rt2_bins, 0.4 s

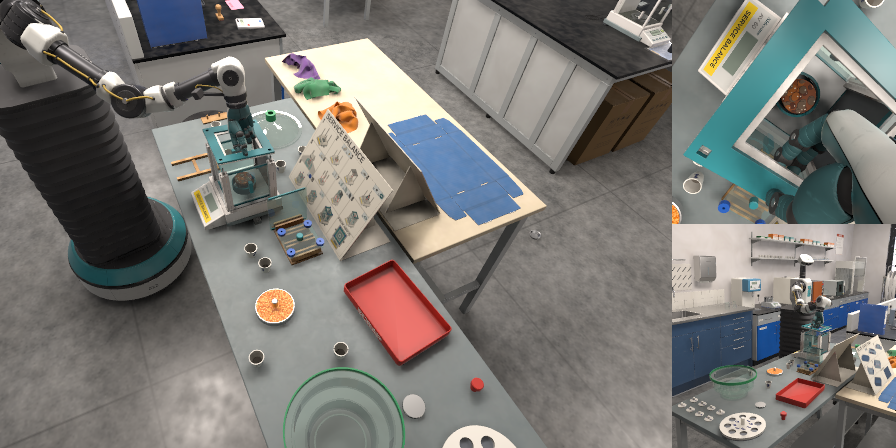R 382 -701 270, -13 -80 -58, 9 58 -81, 10, tips 15 36 124, 24 60 125, 6 61 125, -10 43 56, -22 42 51. Base. Camera -10 -1625 1123, 41 49 -76, 81 -58 6

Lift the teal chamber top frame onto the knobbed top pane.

0 128 128 128 128 128 128 255 129 134 125 127 125 127 128 125 127 128 128 128 128 128 128 128 128 128
